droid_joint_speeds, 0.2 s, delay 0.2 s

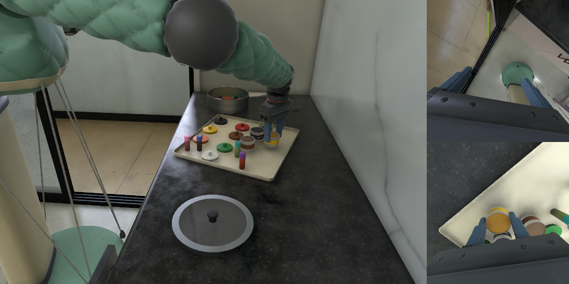R joints 79 42 -104 91 -99 69 -64, 812 -230 47, 0 0 -100, -90 -44 0, 48. L joints -11 65 12 139 73 -108 41, 456 451 242, 0 0 -100, 0 -100 0, 110. Torso joints 801. Base. Camera 393 -1066 515, 22 85 -47, 97 -24 0

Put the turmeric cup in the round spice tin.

[0.12, -0.08, 0.01, 0.13, 0.05, 0.11, 0.32, 0.65, 0.00, 0.00, 0.00, 0.00, 0.01, 0.00, 0.00, 0.00, -0.003, 0.000, 0.000, 0.00]
